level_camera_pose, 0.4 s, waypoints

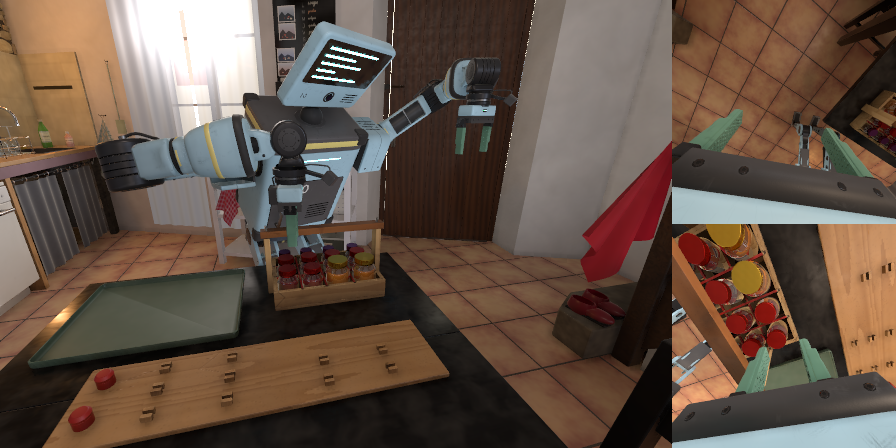R -96 248 619, -1 100 1, 8 1 -100, 43. L 408 93 931, 0 100 0, -84 0 -55, 110. Base. Camera 1172, 0 33 94, 100 1 0
R476562405499600501508501400043 L602523483500600500416500445110 B500500500

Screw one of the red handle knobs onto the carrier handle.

R449574383499600501498501400043
